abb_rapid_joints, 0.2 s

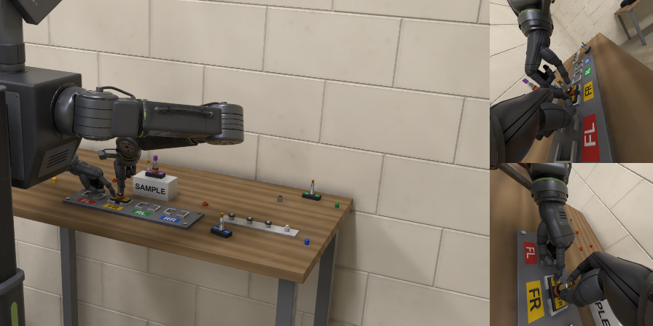R joints 82 46 -109 130 36 -53 61, 402 -59 917, 0 0 -100, 74 67 0, 6, tips 13 27 105, 13 53 106, 5 38 59, -8 34 52, -18 34 47. L joints 65 46 -102 122 31 -29 35, 390 16 877, 9 -20 -97, -42 88 -22, 0, tips 27 -65 79, 24 -92 102, 5 -34 54, -9 -32 49, -19 -31 46. Torso joints 761. Base. Camera -1047 -973 1567, 89 33 -31, 37 -93 5
T_ROB_R: MoveAbsJ [81.7,45.7,-108.7,130.1,36.1,-52.9,60.8], vmax, fine, tool0;
T_ROB_R: g_MoveTo 6.1;
T_ROB_R: Set_thumb [13.0,26.5,105.2];
T_ROB_R: Set_index [13.1,52.7,105.7];
T_ROB_R: Set_middle [5.3,37.7,58.6];
T_ROB_R: Set_ring [-8.4,34.5,52.0];
T_ROB_R: Set_little [-17.7,33.7,47.4];
T_ROB_L: MoveAbsJ [65.2,46.4,-102.0,122.0,31.5,-29.0,35.2], vmax, fine, tool0;
T_ROB_L: g_MoveTo 0.0;
T_ROB_L: Set_thumb [27.3,-65.2,79.5];
T_ROB_L: Set_index [24.0,-91.9,101.7];
T_ROB_L: Set_middle [4.7,-33.9,54.0];
T_ROB_L: Set_ring [-8.6,-31.6,49.2];
T_ROB_L: Set_little [-18.7,-31.2,45.5];
Set_torso [761.0];
Set_base [0.0,0.0,0.0];

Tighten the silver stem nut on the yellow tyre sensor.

T_ROB_R: MoveAbsJ [81.7,45.7,-108.7,130.1,36.2,-52.9,60.7], vmax, fine, tool0;
T_ROB_R: g_MoveTo 9.3;
T_ROB_R: Set_thumb [8.5,25.1,104.7];
T_ROB_R: Set_index [17.6,54.2,105.2];
T_ROB_R: Set_middle [5.3,37.6,57.8];
T_ROB_R: Set_ring [-8.5,34.5,51.4];
T_ROB_R: Set_little [-17.6,33.7,47.1];
T_ROB_L: MoveAbsJ [65.4,46.0,-102.4,121.7,31.9,-29.6,35.0], vmax, fine, tool0;
T_ROB_L: Set_thumb [27.2,-65.1,79.4];
T_ROB_L: Set_index [23.3,-84.2,104.0];
T_ROB_L: Set_middle [4.7,-33.3,54.0];
T_ROB_L: Set_ring [-8.7,-31.6,49.2];
T_ROB_L: Set_little [-18.5,-31.3,45.4];
Set_base [0.1,-0.1,0.0];
